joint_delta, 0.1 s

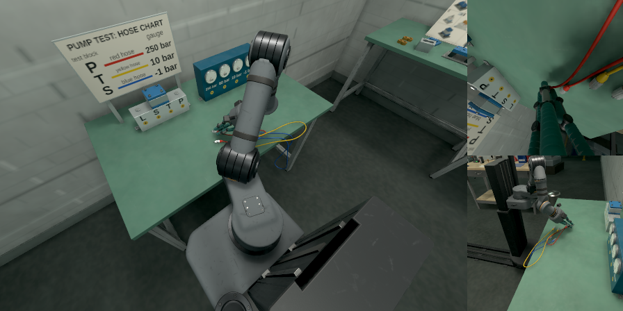R joints 21 39 38 129 56 54 -86, 518 -183 844, 54 41 -73, -58 -44 -68, 15. Torso joints 696. Base. Camera -4 126 1518, 44 -34 -83, -61 -79 0

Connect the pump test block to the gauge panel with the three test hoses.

R505496492499489507510485 B500500500
